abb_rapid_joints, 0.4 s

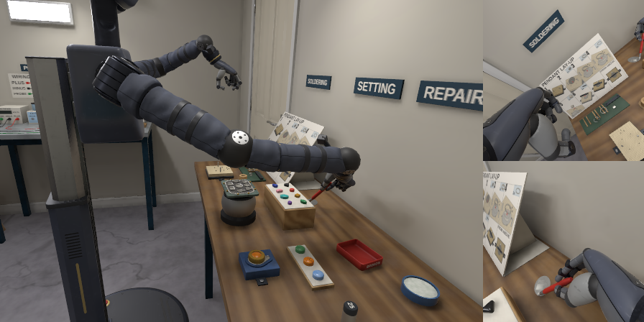R joints 56 36 -39 37 100 -63 -26, 685 -324 94, -11 57 -82, 97 24 4, 4, tips 15 35 124, 23 53 125, 6 54 125, -10 43 56, -22 42 51. L joints 100 55 -75 112 79 -81 42, 529 200 373, 0 0 -100, -96 26 0, 19, tips 17 -23 106, 17 -70 107, 6 -43 74, -10 -40 66, -21 -39 60. Torso joints 784. Base. Camera 41 -1014 464, 40 86 -31, 91 -41 3
T_ROB_R: MoveAbsJ [55.9,35.7,-38.9,37.3,99.7,-62.7,-25.8], vmax, fine, tool0;
T_ROB_R: g_MoveTo 3.6;
T_ROB_R: Set_thumb [15.3,35.2,124.3];
T_ROB_R: Set_index [23.4,53.5,125.1];
T_ROB_R: Set_middle [6.1,54.2,125.5];
T_ROB_R: Set_ring [-9.7,43.4,55.6];
T_ROB_R: Set_little [-21.9,41.9,50.8];
T_ROB_L: MoveAbsJ [99.7,55.4,-75.3,112.3,79.0,-81.4,42.5], vmax, fine, tool0;
T_ROB_L: g_MoveTo 18.5;
T_ROB_L: Set_thumb [16.9,-23.3,106.3];
T_ROB_L: Set_index [16.9,-70.1,107.2];
T_ROB_L: Set_middle [6.2,-43.4,74.3];
T_ROB_L: Set_ring [-9.9,-40.5,66.1];
T_ROB_L: Set_little [-21.5,-39.1,59.7];
Set_torso [784.2];
Set_base [0.0,0.0,0.0];

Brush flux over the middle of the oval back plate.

T_ROB_R: MoveAbsJ [59.4,32.1,-39.1,30.0,99.0,-63.4,-28.8], vmax, fine, tool0;
T_ROB_R: g_MoveTo 0.0;
T_ROB_R: Set_thumb [13.1,45.6,121.1];
T_ROB_R: Set_index [23.3,51.3,123.6];
T_ROB_R: Set_middle [5.7,45.8,121.2];
T_ROB_R: Set_ring [-9.8,43.7,55.4];
T_ROB_R: Set_little [-21.3,41.1,51.6];
T_ROB_L: g_MoveTo 18.4;
T_ROB_L: Set_thumb [17.0,-23.2,107.2];
T_ROB_L: Set_index [16.2,-70.2,107.2];
T_ROB_L: Set_middle [6.2,-43.5,73.7];
T_ROB_L: Set_ring [-10.0,-40.5,66.2];
T_ROB_L: Set_little [-21.0,-39.0,59.0];
Set_base [0.2,0.0,0.0];
